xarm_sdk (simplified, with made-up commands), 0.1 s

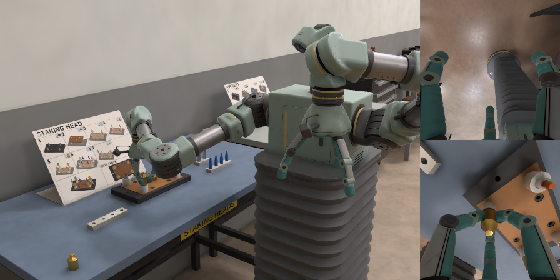R 256 -590 79, 0 0 -100, -92 -39 0, 21, tips 0 -19 146, 15 9 146, -16 9 146. L 486 229 366, 0 0 -100, 51 -86 0, 142, tips 0 82 147, 71 -41 147, -71 -41 147. Base. Camera 1261 570 698, -74 -61 -30, -63 78 -2
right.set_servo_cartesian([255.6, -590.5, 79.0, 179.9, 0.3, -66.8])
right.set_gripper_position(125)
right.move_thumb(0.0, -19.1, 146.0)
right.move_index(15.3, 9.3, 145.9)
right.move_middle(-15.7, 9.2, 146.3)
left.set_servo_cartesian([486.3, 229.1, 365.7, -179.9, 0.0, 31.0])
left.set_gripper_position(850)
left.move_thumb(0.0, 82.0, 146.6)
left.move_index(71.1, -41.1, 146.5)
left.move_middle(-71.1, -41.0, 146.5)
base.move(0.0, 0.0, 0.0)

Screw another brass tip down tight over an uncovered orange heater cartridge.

right.set_servo_cartesian([255.3, -589.7, 79.4, 179.9, 0.4, -62.8])
right.set_gripper_position(140)
right.move_thumb(0.0, -21.1, 146.0)
right.move_index(17.3, 10.3, 145.9)
right.move_middle(-16.7, 10.2, 146.3)
left.set_servo_cartesian([486.2, 229.1, 365.7, -180.0, 0.0, 31.0])
base.move(0.1, 0.0, 0.0)
